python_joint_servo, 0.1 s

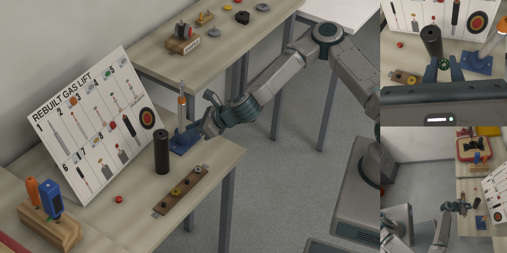R joints 51 80 78 121 39 -61 85, 659 45 177, 78 5 -63, 8 -100 1, 22. Torso joints 519. Camera 167 1239 1355, 28 -69 -67, -93 -38 0
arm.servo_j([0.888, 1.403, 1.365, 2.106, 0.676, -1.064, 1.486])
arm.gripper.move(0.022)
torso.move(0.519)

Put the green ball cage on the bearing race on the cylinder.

arm.servo_j([0.932, 1.320, 1.430, 2.083, 0.796, -1.052, 1.439])
arm.gripper.move(0.012)
